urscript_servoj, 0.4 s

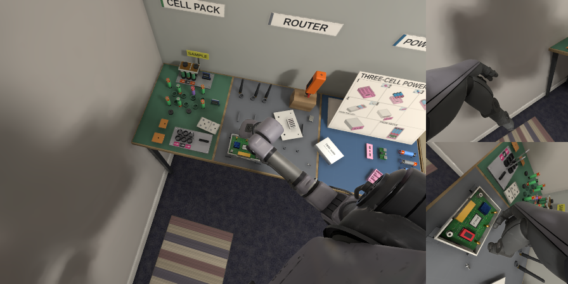R joints -16 16 103 6 -62 -30, 352 -402 70, -10 -46 -88, 85 42 -32, 20, tips 15 24 124, 23 74 127, 5 43 74, -11 40 66, -27 38 59. L joints -63 8 141 -16 -35 49, 195 293 218, 22 -20 -96, -89 -45 -11, 96, tips 15 12 123, 26 -105 124, 5 -106 125, -16 -106 122, -40 -102 103. Torso joints 624. Base. Camera 202 -37 909, 27 -24 -93, -66 -75 0
servoj([-0.2742, 0.2775, 1.7965, 0.1052, -1.0773, -0.5261]) # right
rq_move(202) # right
set_thumb([0.015, 0.024, 0.124]) # right
set_index([0.023, 0.074, 0.127]) # right
set_middle([0.005, 0.043, 0.074]) # right
set_ring([-0.011, 0.040, 0.066]) # right
set_little([-0.027, 0.038, 0.059]) # right
servoj([-1.1033, 0.1419, 2.4641, -0.2707, -0.6032, 0.8631]) # left
rq_move(0) # left
set_thumb([0.015, 0.012, 0.123]) # left
set_index([0.026, -0.105, 0.124]) # left
set_middle([0.005, -0.106, 0.125]) # left
set_ring([-0.016, -0.106, 0.122]) # left
set_little([-0.040, -0.102, 0.103]) # left
set_torso([0.624])
set_base([0.000, 0.000, 0.0000])

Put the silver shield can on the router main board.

servoj([-0.1955, 0.6220, 1.6448, 0.7261, -1.1750, -0.7156]) # right
rq_move(211) # right
set_thumb([0.015, 0.025, 0.124]) # right
set_index([0.023, 0.069, 0.126]) # right
set_middle([0.005, 0.044, 0.073]) # right
servoj([-1.1015, 0.1387, 2.4623, -0.2716, -0.6030, 0.8601]) # left
set_base([0.000, 0.000, 0.0001])
